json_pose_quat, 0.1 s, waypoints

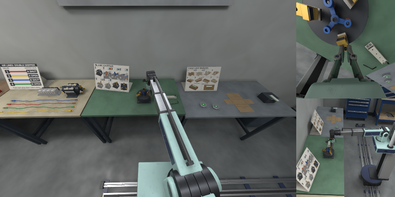R 769 134 109, 0 0 -100, 71 -70 0, 8. Base. Head -1 47. Camera 35 169 821, 68 -1 -73, -2 -100 0
{"arm": {"position": [0.769, 0.134, 0.109], "rotation": [0.000, 0.922, 0.387, -0.001], "gripper": 0.008}, "base": [0.000, 0.000, 0.000], "head": [-0.016, 0.817]}

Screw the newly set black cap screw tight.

{"arm": {"position": [0.768, 0.134, 0.109], "rotation": [0.000, 0.983, 0.185, -0.001], "gripper": 0.000}, "head": [-0.014, 0.816]}
